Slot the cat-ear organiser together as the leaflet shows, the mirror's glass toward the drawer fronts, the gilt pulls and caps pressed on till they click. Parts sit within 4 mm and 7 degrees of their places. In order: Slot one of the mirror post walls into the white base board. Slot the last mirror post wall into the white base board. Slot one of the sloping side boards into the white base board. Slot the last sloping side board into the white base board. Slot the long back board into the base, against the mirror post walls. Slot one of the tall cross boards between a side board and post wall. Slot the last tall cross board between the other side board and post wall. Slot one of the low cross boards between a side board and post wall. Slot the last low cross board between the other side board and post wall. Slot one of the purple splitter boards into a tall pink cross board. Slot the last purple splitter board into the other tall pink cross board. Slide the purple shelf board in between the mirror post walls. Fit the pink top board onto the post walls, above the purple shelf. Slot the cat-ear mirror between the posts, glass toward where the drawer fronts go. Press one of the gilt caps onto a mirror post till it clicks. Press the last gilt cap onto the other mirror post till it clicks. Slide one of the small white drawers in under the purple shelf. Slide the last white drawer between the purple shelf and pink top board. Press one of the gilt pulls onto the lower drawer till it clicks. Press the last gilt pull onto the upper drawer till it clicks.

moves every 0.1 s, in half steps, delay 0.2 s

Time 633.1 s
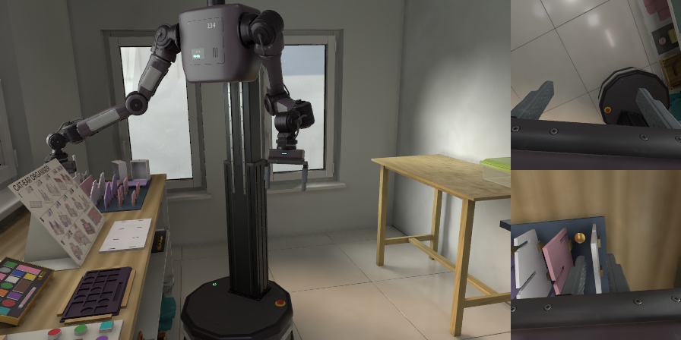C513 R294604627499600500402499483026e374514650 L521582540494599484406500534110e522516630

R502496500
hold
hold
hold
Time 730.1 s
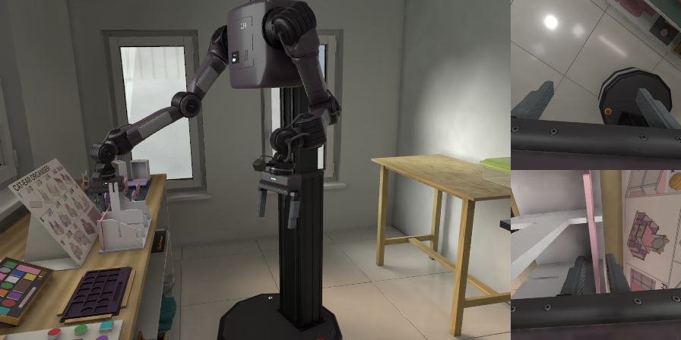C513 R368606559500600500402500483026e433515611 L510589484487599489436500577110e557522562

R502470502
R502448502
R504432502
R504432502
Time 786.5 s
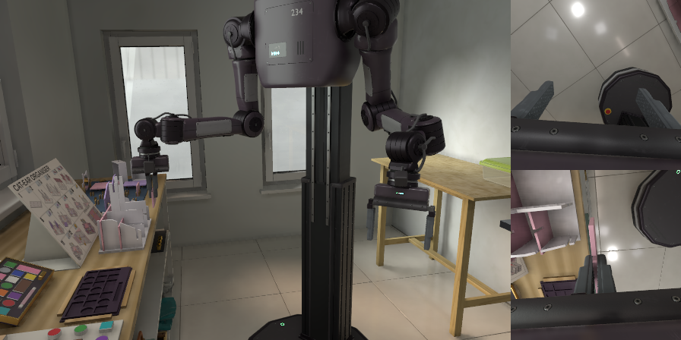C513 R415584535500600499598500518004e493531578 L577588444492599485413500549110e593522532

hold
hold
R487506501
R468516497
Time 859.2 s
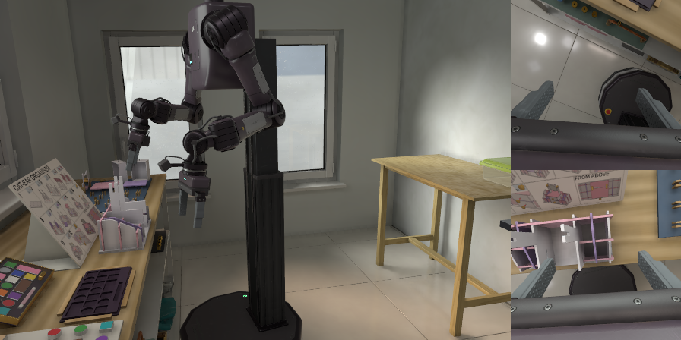C513 R383568587471596497486499599110e430526676 L449589493485599492453500588110e509522563

B484460436
B484460436
B485464441
B488472452
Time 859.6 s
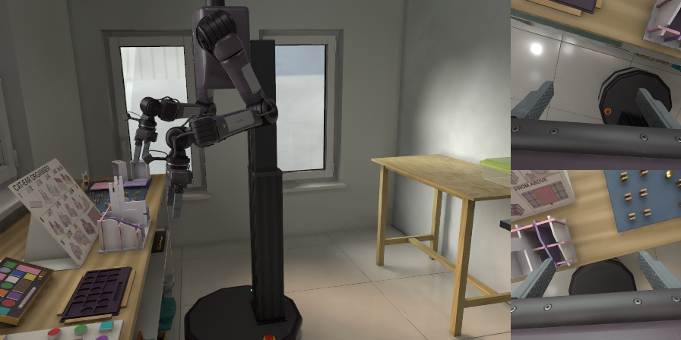C513 R383569623471596501504500600110e447526701 L431588519484599495469500595110e503522575

B492480466
B497490483
hold
hold
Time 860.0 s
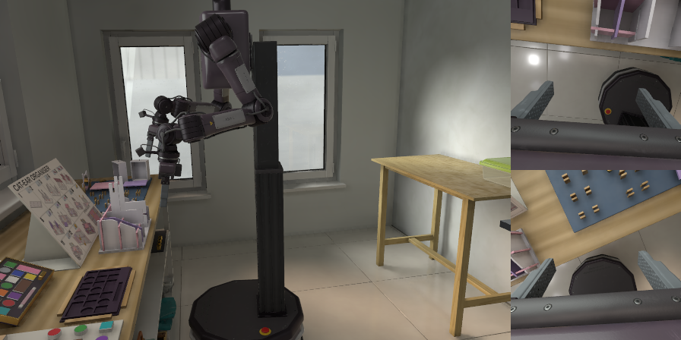C513 R388568648471596505517500599110e458526714 L422588539483599496482500598110e500523583

hold
hold
hold
hold
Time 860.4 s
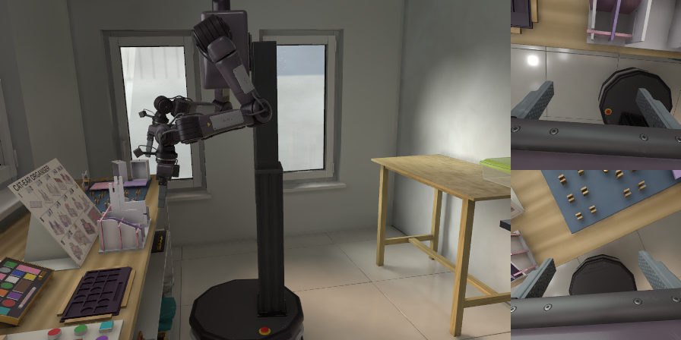C513 R387569646472596505517500599110e458526713 L421589537483599497482500598110e500523582

hold
hold
hold
R493510517499498503500
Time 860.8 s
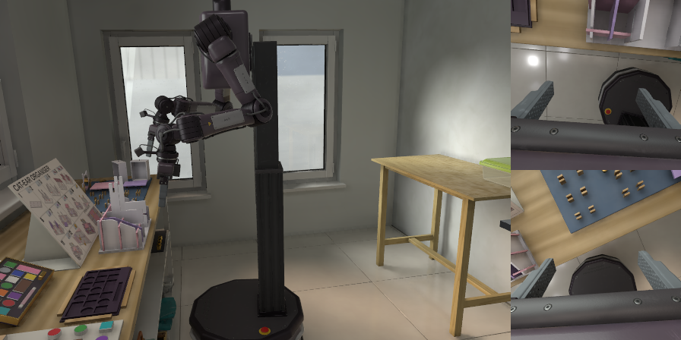C513 R388568647472596505517500598110e458526714 L422588538483599497482500598110e500522583

R482522540499494507500
R475536562499492512500
R466544575500490513500
R461548582500490513500
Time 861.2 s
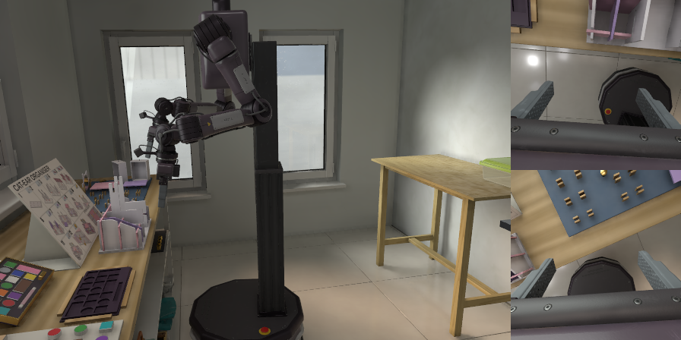C513 R385572652468595504514501599110e467526714 L421589538483599497482500598110e500522583

R460548585500488513500
R460550585501488515500
R461550587501490515500e527500473
R459550588499490516500e507500487
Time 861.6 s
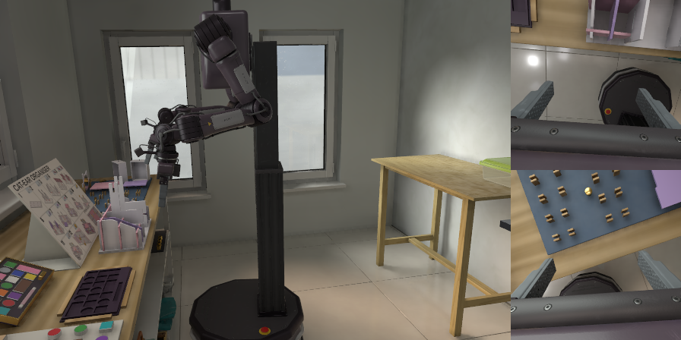C513 R376583670459591500506502600110e482527704 L422588538483599497482500598110e500522583

R459548588499488516500
R460548585501488515500
R460548585501490515500
R460548585498490514500
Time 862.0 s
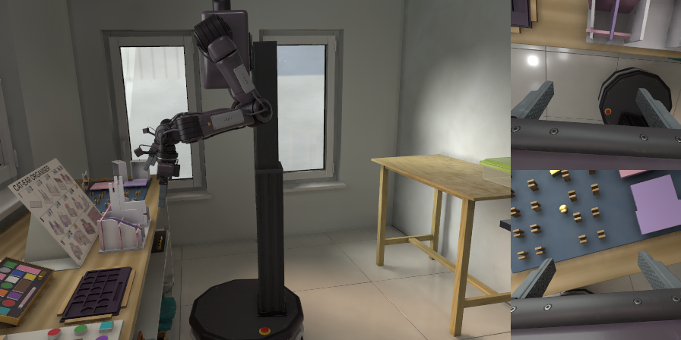C513 R366594689449586497497502600110e481527704 L421588538483599497482500598110e500522582

R461546584498490514500
R462546581500490513500
R463544579500490513500
R472532561501492511500
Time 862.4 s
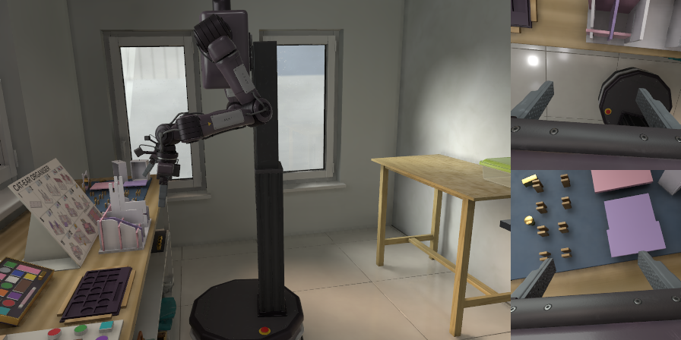C513 R357605708441580492489502599110e471527710 L421588538483599497482500598110e500522583

R483520542502494508500
R489512523500496504500
R494506514
hold
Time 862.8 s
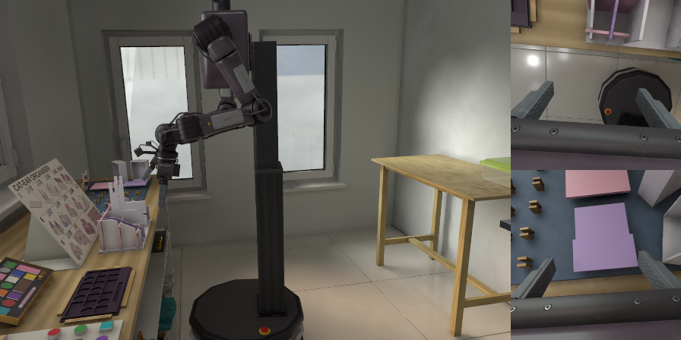C513 R351612720436576488483500598110e463526714 L421588538483599497482500598110e500522583

R500498500501500502500
hold
hold
hold
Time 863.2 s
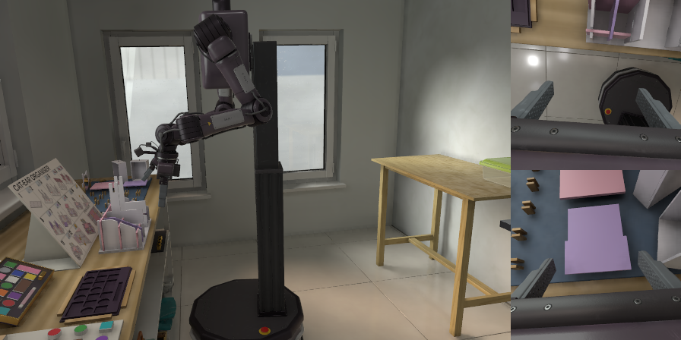C513 R351613721435575488482500598110e462526714 L421588538483599497482500598110e500522583

hold
hold
R503498496
hold
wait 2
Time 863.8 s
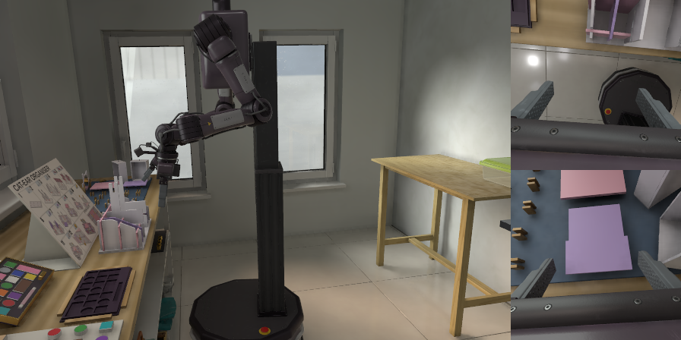C513 R351613721435575488482500598110e462526714 L421588538483599497482500598110e500522583

R501510502
R499522503
R501526502
R502524499
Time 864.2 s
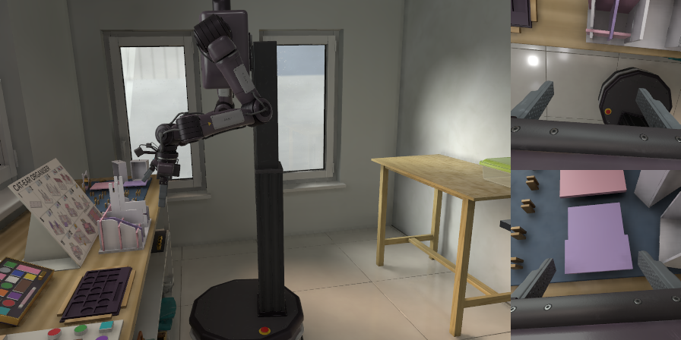C513 R351615721435575488482500598110e460526714 L421588538483599497482500598110e500522583

R504522498
R504520498
R502510499
hold
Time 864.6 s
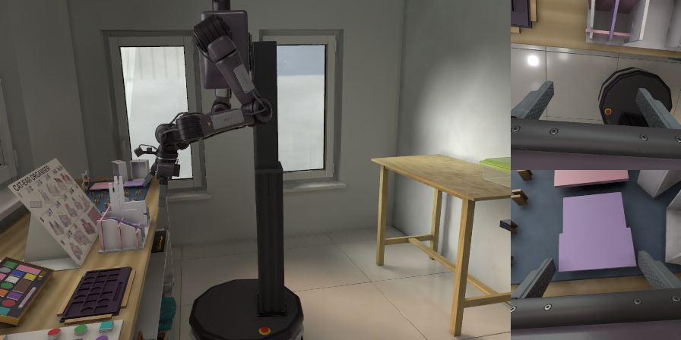C513 R351621721435575488482500598110e457526713 L421588538483599497482500598110e500522583

hold
R502498499502500499460
R502498499502500499460
R502498499500500500460
hold
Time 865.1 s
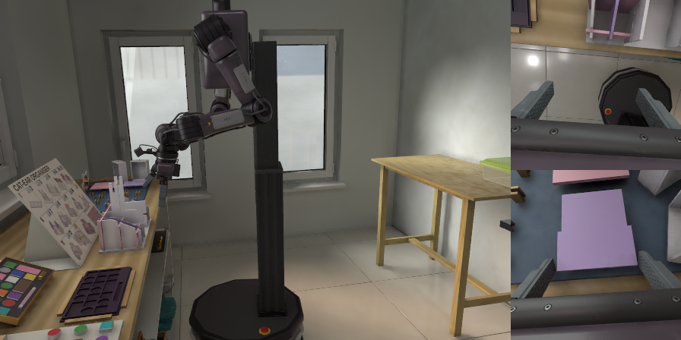C513 R351621721435575489482500598110e456526713 L421588538483599497482500598110e500522583

hold
R500498500500500500490
R500490500500500500490
R502476499500500500490
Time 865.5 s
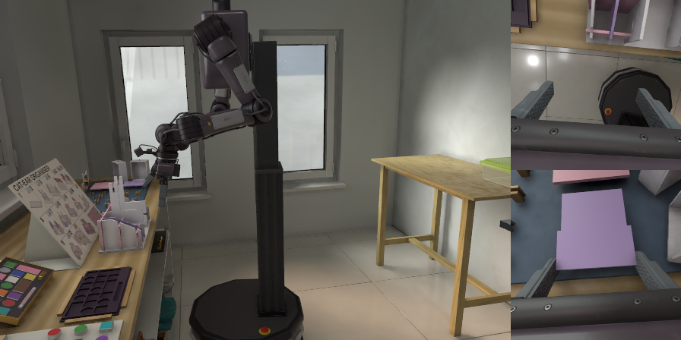C513 R351621721435575488482500598100e456526713 L421588538483599497482500598110e500522583

R502464499
R503458501
R503464501
R502482499
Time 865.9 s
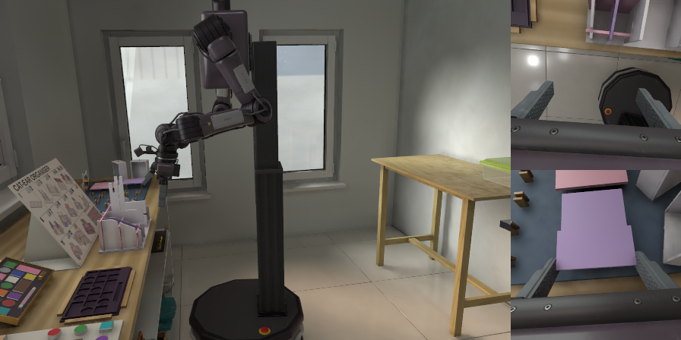C513 R351617721436576489482500598100e459526714 L421588538483599497482500598110e500522583

hold
hold
hold
R513490485500504500500
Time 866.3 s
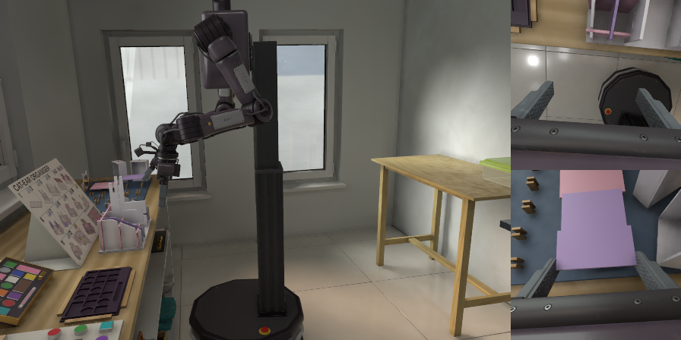C513 R351613721436576488482500598100e462526715 L421588538483599497482500598110e500522583

R525480470500508500500
R540470455501512502500
R548462445501516502500
R554458437500518500500
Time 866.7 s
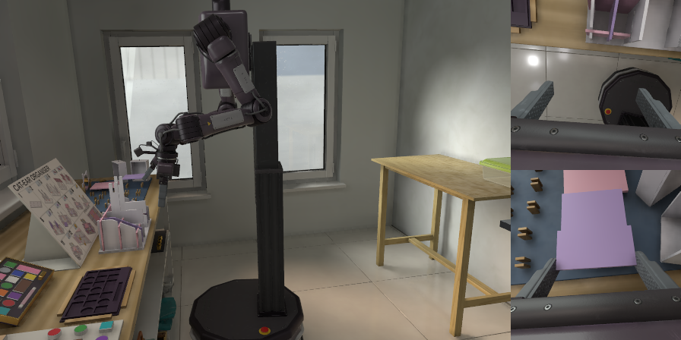C513 R354610717435576491486500599100e471527711 L421588538483599497482500598110e500522583

R554458433500518500500
R554458433500520500500
R555458435501520502500
R554460437501518502500
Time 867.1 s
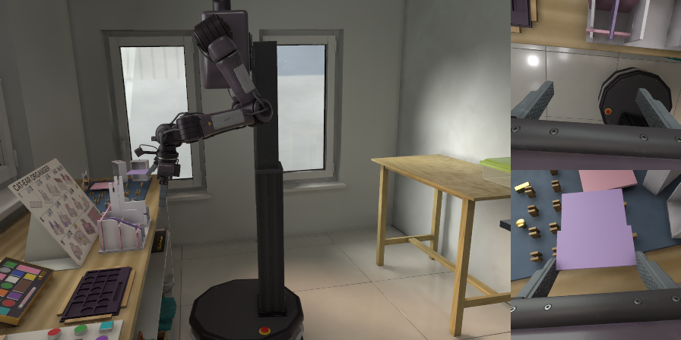C513 R366601703435576500500500600100e488526702 L422588538483599497482500598110e500522582

R549462442500516500500
R539470454500514500500
R529480468500510500500
R514490484
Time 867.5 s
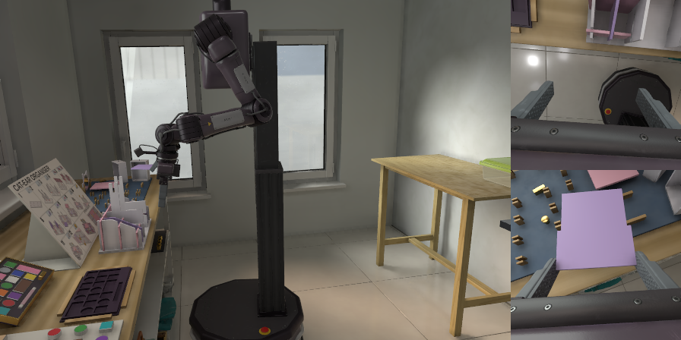C513 R377592690435576509514500599100e498523694 L422588538483599497482500598110e500522582

hold
R501500502
hold
hold
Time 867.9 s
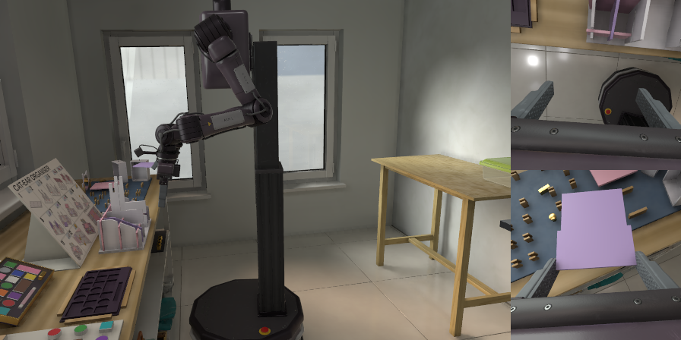C513 R379591687436576511517500599100e500522692 L421589538483599497482500598110e500522582

hold
B499502501
B496508504
B492516509
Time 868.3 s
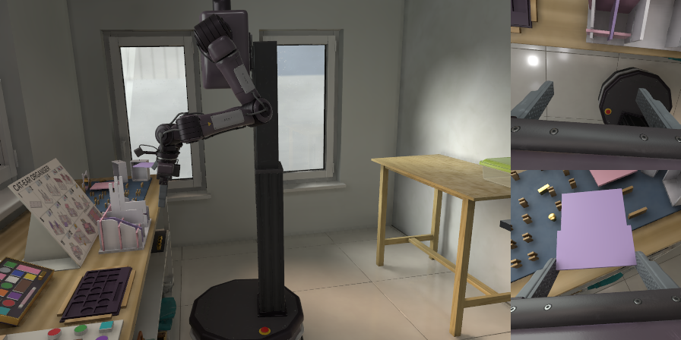C513 R379591687436576511516500599100e500522692 L422588538483599497482500598110e500522582

B487525514
B483534519
B480541522
B477547526
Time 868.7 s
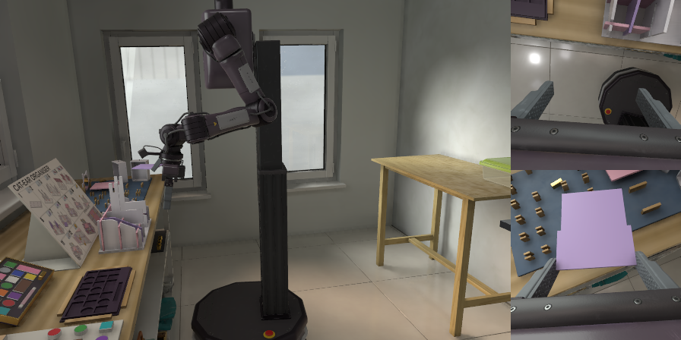C513 R382591673435576508512500599100e503522683 L431588526484599496478501598110e507522573

B473551528
B471555531
B470558532
B469560533
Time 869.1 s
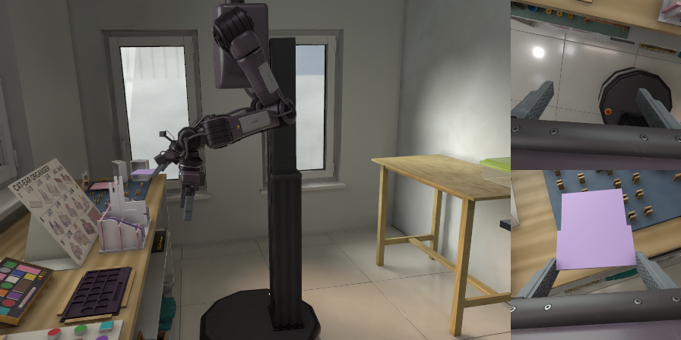C513 R391591642435576503504500600100e510522662 L452588499484599495470500595110e524522553

B469559533
B470558533
B471556532
B473553529
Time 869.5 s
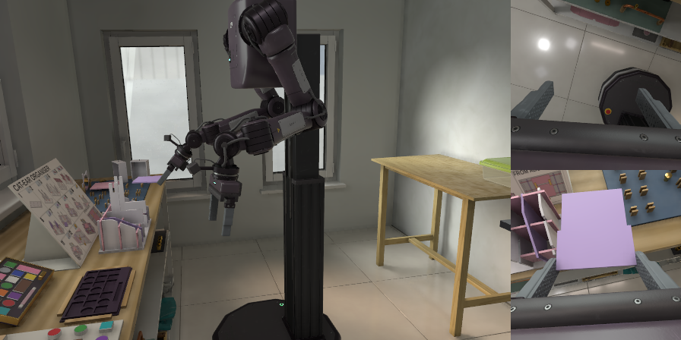C513 R405590606435576496494500600100e521522639 L480589471484599493460500592110e546522532

B475548527
B478542524
B482536520
B486528515
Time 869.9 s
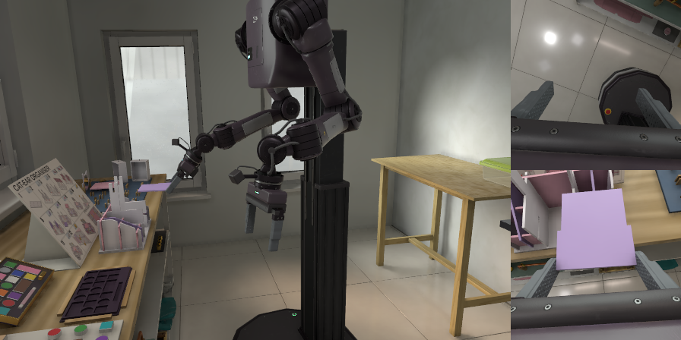C513 R417590581435576491486500599100e529522625 L502589452485599492453500589110e561522520

B490520511
B495511506
hold
hold
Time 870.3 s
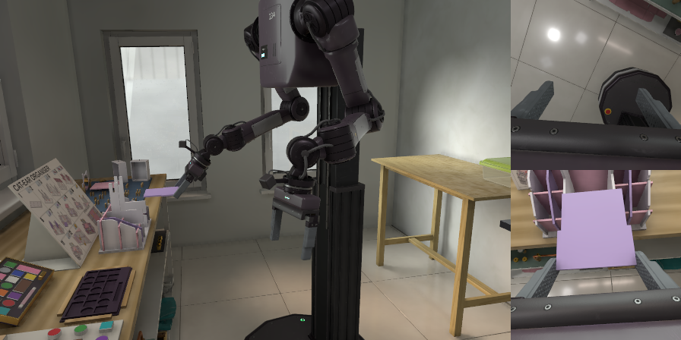C513 R426590568435575488482500598100e536522614 L516589442485599492450500586110e574522511

hold
hold
hold
hold
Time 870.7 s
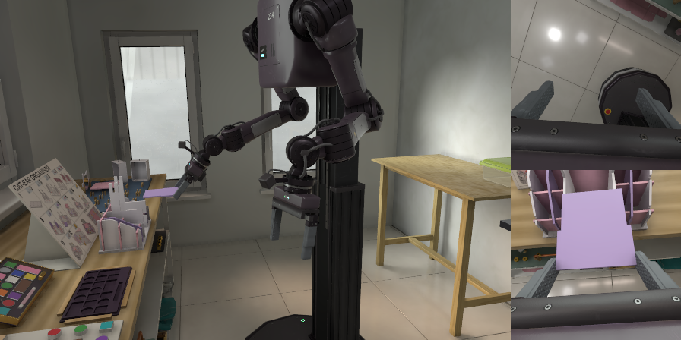C513 R425591568436576488482500598100e537522614 L515588442485599491450500586110e575522510

hold
hold
hold
R502522500
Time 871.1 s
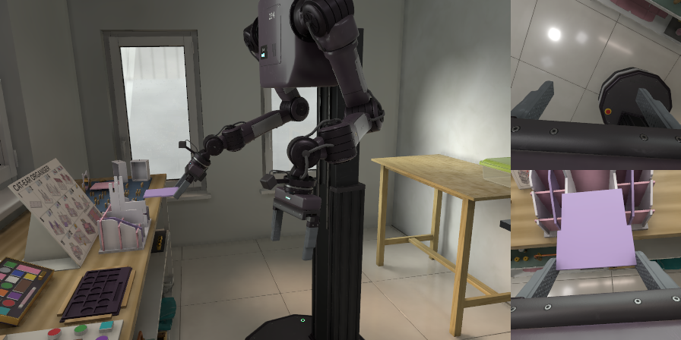C513 R425591567436576488482500598100e537522614 L516589441485599491450500586110e574522510

R504548500
R504570498
R504580500
R504570500
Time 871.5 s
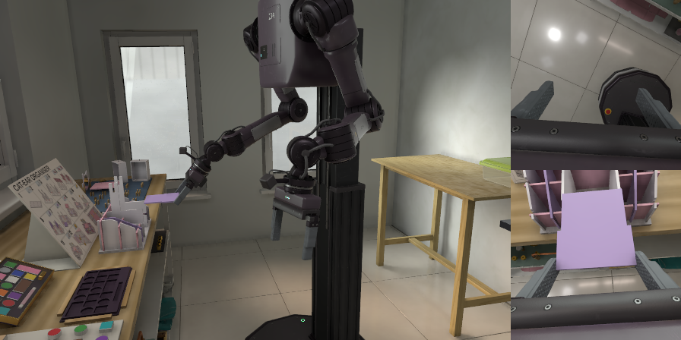C513 R426600567436576488482500598100e534524612 L516588442485599491450500586110e574522510

R504550500
R504530500
R504516502
R502506502
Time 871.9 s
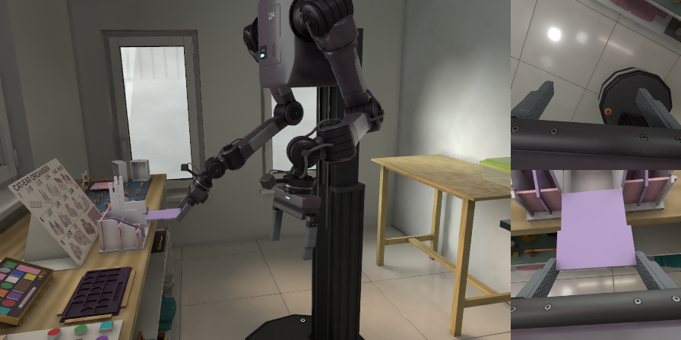C513 R426612567436576488482500598100e531526609 L516588442485599491450500586110e574522510

hold
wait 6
R498498502
R496498502
R496498502
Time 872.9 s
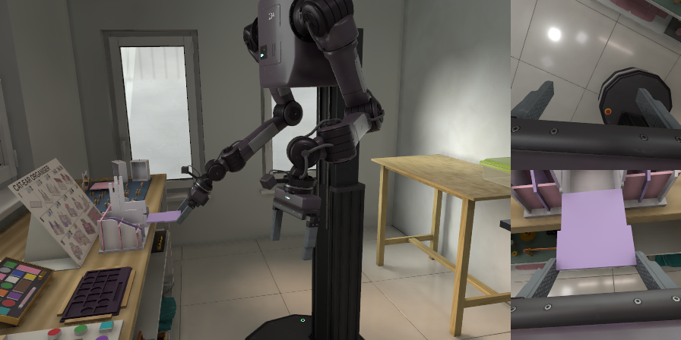C513 R426613567436576488482500598100e530526609 L516588442485599491450500586110e574522510

R496498500
R496498500
R498498500
R498498500
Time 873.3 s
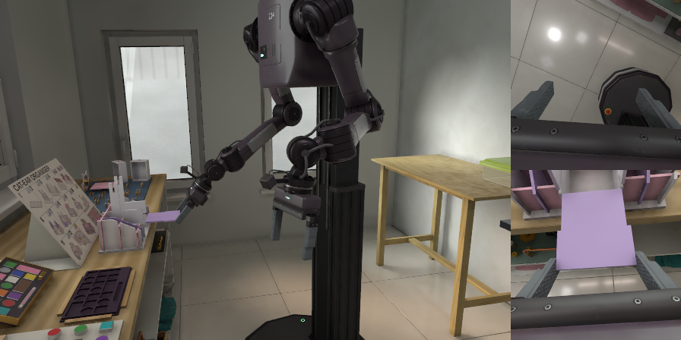C513 R425613567436576488482500598100e529526609 L516588442485599491450500586110e574522510

R496498500
hold
R498500500
R494500499
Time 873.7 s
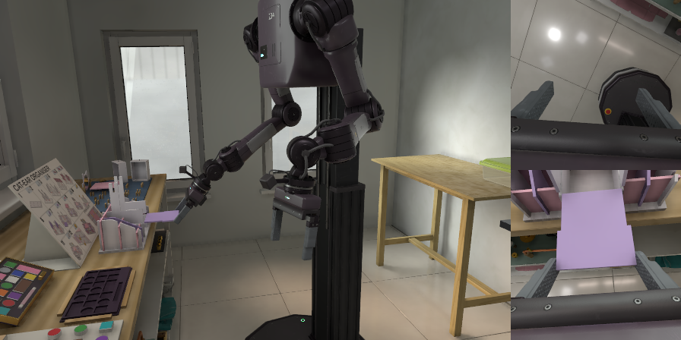C513 R424613567436576488482500598100e529526609 L516588442485599491450500586110e574522510

R490498499
R492498499
R494500501
R496500500
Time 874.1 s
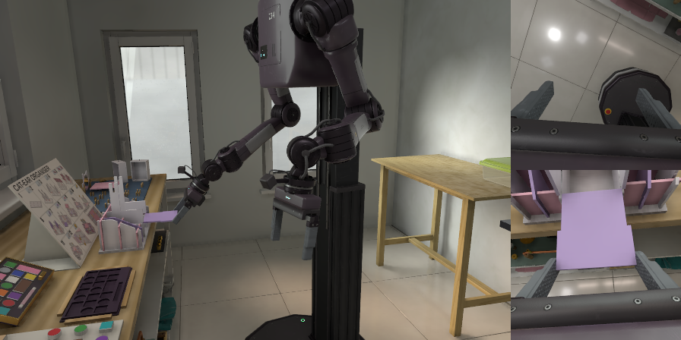C513 R422613567436576488482500598100e527527608 L516588442485599491450500586110e574522510

R498498500
R498498500
hold
hold
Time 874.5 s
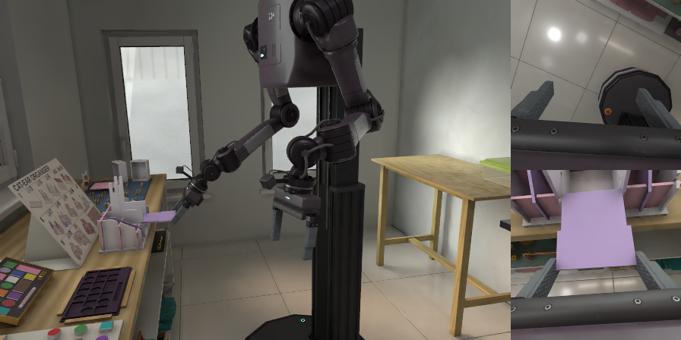C513 R421613566436576488482500598100e527527608 L516589442485599491450500586110e574522510

hold
R492500499
R480500498
R475498497
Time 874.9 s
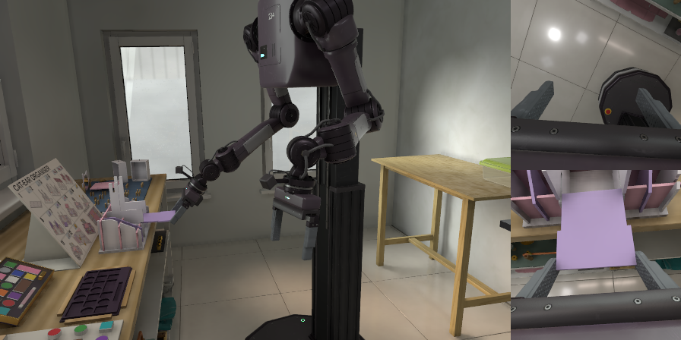C513 R420613566435575488482500598100e526527608 L516588442485599491450500586110e574522510

R475498497
R475500497
R477500497
R477498497
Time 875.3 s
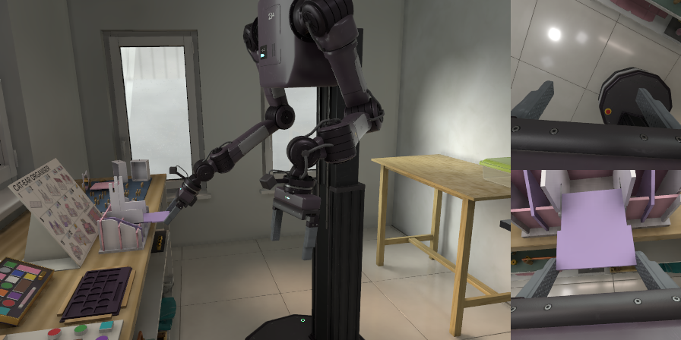C513 R414613565435575488482500598100e521529606 L516589442485599491450500586110e574522510

R477498497
R484500498
R494500499
R494498499
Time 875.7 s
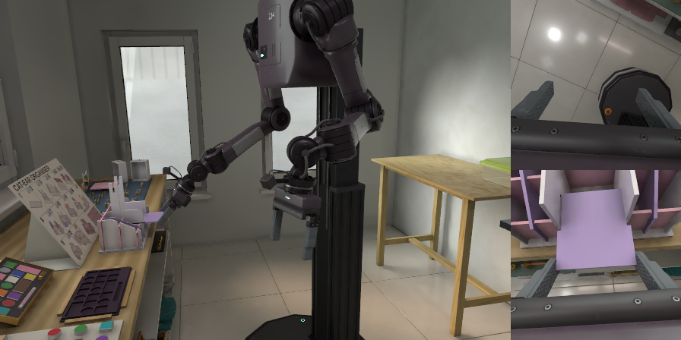C513 R410613565436576489482500598100e518530605 L516588442485599491450500586110e574522510

R492498499
R492500499
R492500499
R488498497
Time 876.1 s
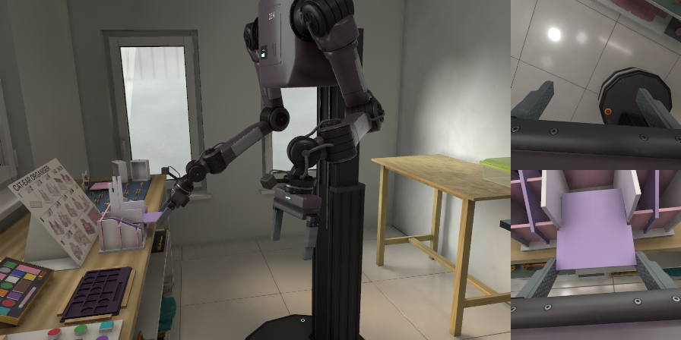C513 R409613564436576489482500598100e517530604 L516588442485599491450500586110e574522510

R484498498
R479498496
R482500498
R484498498
